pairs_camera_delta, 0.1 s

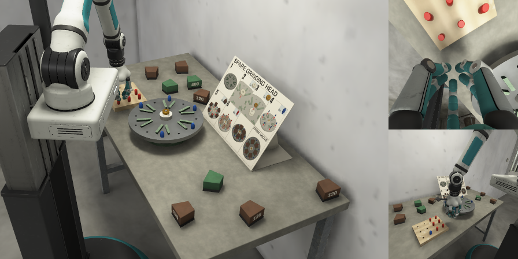R -319 -147 1867, -1 82 58, 52 50 -69, 24, tips 0 -20 146, 18 -6 146, 11 16 146, -12 16 147, -19 -6 146. Base. Camera 1082, 2 -81 -58

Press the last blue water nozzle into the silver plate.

position x=-28 y=-25 z=+50 rotation rx=+0.4 ry=-0.1 rz=+0.2 grip=-1 thumb thumb_x=+0 thumb_y=+0 thumb_z=+0 index index_x=+1 index_y=-1 index_z=+0 middle middle_x=+0 middle_y=+0 middle_z=+0 ring ring_x=+0 ring_y=+0 ring_z=+0 little little_x=+0 little_y=+0 little_z=+0 | base forward=+0 left=+0 turn_left=+0.0
